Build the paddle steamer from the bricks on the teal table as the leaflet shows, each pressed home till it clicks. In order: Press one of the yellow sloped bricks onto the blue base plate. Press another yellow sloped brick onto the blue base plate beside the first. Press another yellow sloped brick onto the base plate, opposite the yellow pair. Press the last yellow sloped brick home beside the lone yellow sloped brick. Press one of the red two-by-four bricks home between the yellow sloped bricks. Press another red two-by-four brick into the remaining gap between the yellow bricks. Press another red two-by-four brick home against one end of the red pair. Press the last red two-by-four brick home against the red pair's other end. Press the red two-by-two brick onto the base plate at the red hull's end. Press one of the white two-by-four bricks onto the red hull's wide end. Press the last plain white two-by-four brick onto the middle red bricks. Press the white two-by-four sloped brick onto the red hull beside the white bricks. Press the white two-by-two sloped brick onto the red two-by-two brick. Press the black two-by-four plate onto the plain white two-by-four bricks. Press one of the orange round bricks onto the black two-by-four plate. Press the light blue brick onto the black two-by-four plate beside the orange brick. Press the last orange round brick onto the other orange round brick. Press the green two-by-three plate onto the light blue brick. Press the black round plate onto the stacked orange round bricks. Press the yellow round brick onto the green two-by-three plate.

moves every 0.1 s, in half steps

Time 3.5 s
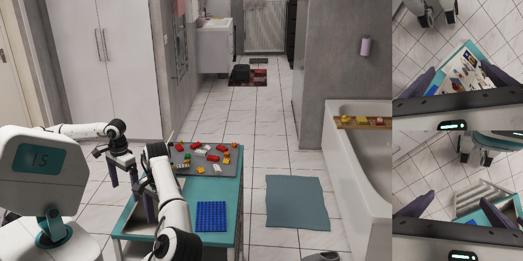C526 R469689464500600500429500570128e485640393 L424703536500600500429500570128e350649547

hold
R500496500 L500496500
R500486500e500486500 L500486500e500486500
R500470500e500468500 L500470500e500470500
R500458500e500458500 L500458500e500458500
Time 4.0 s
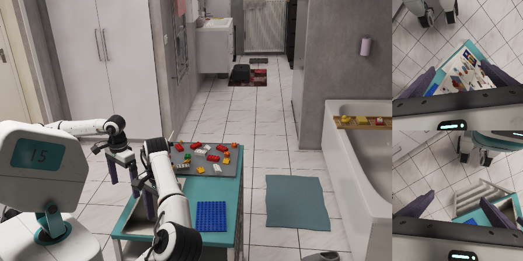C526 R469686464500600500429500570128e485637393 L424700536500600500429500570128e350645547

R500450500e498456502 L500450500e500456498
R500452500e498458502 L500450500e502456498
R498458500e500460500 L500458500e500460500
R500460500e500460500 L500462500e500460500
R500462500e500460500 L500462500e500460500
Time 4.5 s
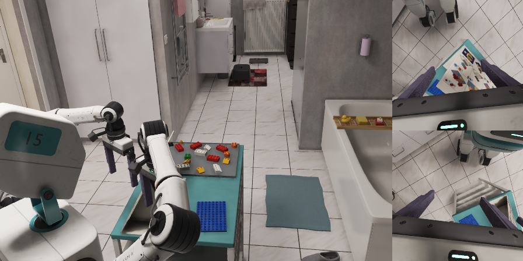C526 R469672464500600500429500570128e484625393 L424686536500600500429500570128e351634547

R500460500e500460500 L500458500e500460500
R500460500e500460500 L500460500e500460500
R500460500e500460500 L500462500e500460500
R500462500e500460500 L500462500e500460500
R500462500e502460500 L500462500e500460500
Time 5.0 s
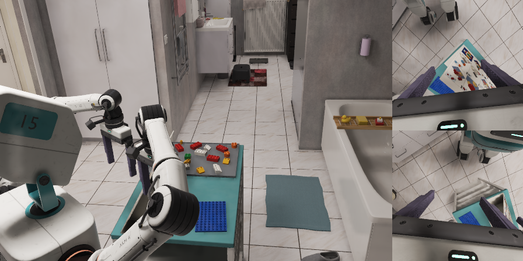C526 R468662464500600500429500570128e484614393 L424676536500600500429500570128e351623547

R500468500e502462498 L500468500e500462502
R500480500e502472498 L500480500e500472504
hold
hold
L500500500
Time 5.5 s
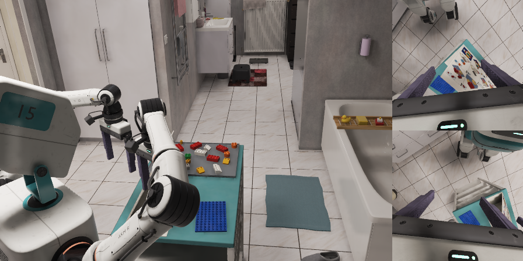C526 R468658464500600500429500570128e485608393 L424672536500600500429500570128e350617548

R500498500
hold
L496496504500496500500
L485490515500488500500
L475484527500480500500
L465480537500474500500
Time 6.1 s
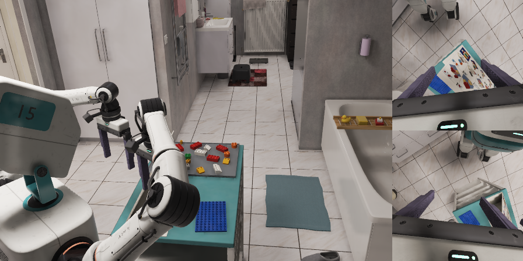C526 R469658464500600500429500570128e485608393 L421670539500600500423500564128e347617548

L458478543500468500500
L454476548500464500500e458500498
L448476554500462500500e456500496
L444476556500458500500e458504496
L444478558500456502500e460508499
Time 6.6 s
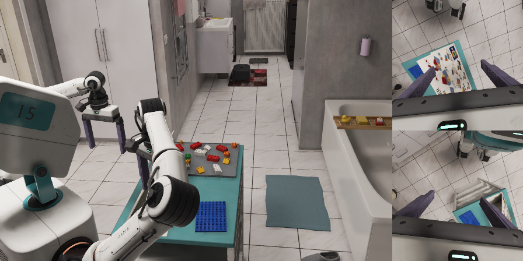C526 R468658464500600500429500570128e485608393 L408663553501600500406501534128e336618548

L442480562502456502500e464508499
L442482562502454502500e464508499
L442484560500454500500e468510499
L444488558500456500500e472510499
L446492556500460502500e476510497
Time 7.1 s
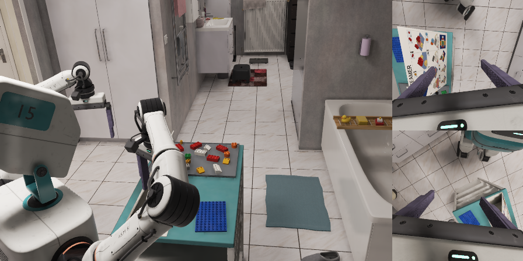C526 R468658464500600500429500570128e485608393 L392659569501600499400501491128e326621548

L450492552502462502500
L456494546502466502500
L460496541502470500500
L467498535502474500500
L475500525500482500500
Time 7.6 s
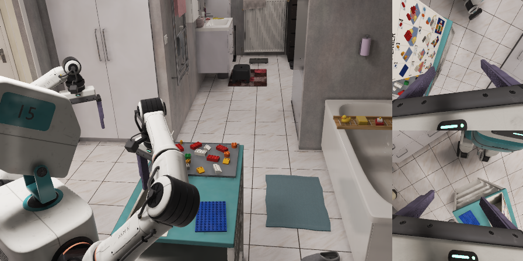C526 R468657464500600500429500570128e485608393 L380657582500600500408500461128e322624548

L489500514500490502500
hold
hold
hold
B501500499
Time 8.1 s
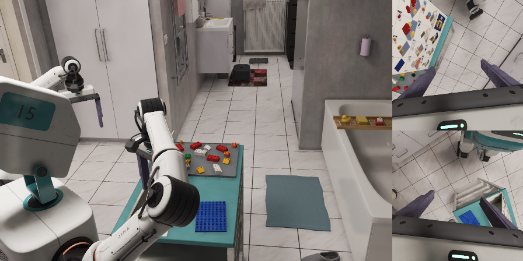C526 R468657464500600500429500570128e485608393 L379657583500600500410500457128e322624548

B503500493
L500500500 B506500483
B510500472
L504500500 B514499463
B517499455
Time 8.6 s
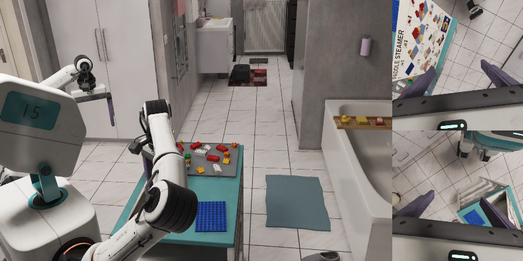C526 R473657460500600500435500576128e484608388 L393657586500600500407500464128e334624555

R502500498 L504500500500502500500 B520499447
B523499439
B525499433
B527498428
L502500498 B528498425
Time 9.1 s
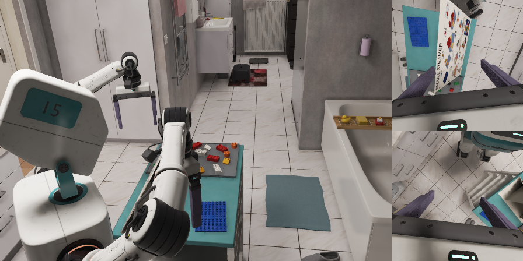C526 R487657445500600500454500589128e480608372 L439658586500600500401500488128e374624570

R502500498 B529498422
B530498421
L500500500 B530498421
B529498422
B528498424
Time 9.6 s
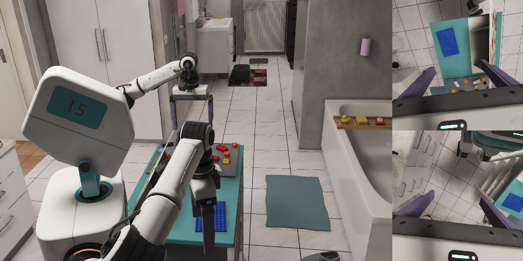C526 R497657425500600500480500598128e470609355 L489658574500600500401500515128e428624576

B527498428
B525498434
B522498440
B519499447
R498500500 B517500455
